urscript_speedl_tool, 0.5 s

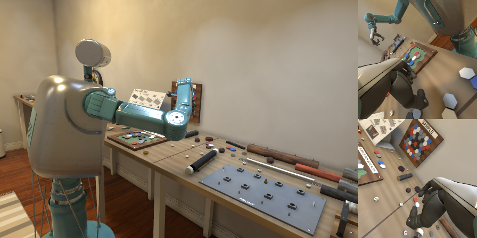R 64 256 1126, 2 100 4, 40 -5 91, 23, tips 17 21 106, 16 73 107, 6 44 74. L -430 377 1453, 3 100 -3, -66 5 75, 22, tips 17 -21 107, 16 -73 108, 6 -43 74. Base. Camera 446, 1 22 97, 100 -5 0

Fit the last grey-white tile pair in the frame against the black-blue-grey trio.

speedl(in_tool([0.000, 0.000, 0.000, 0.00, 0.00, 0.00]), a=5) # right
rq_move(193) # right
set_thumb([0.000, 0.000, 0.000]) # right
set_index([0.000, 0.000, 0.000]) # right
set_middle([0.000, 0.000, 0.000]) # right
speedl(in_tool([0.043, 0.089, 0.056, 0.01, -0.02, -0.41]), a=5) # left
rq_move(196) # left
set_thumb([0.000, 0.000, 0.000]) # left
set_index([0.000, 0.000, 0.000]) # left
set_middle([0.000, 0.000, 0.000]) # left
set_base([0.000, 0.000, 0.000])
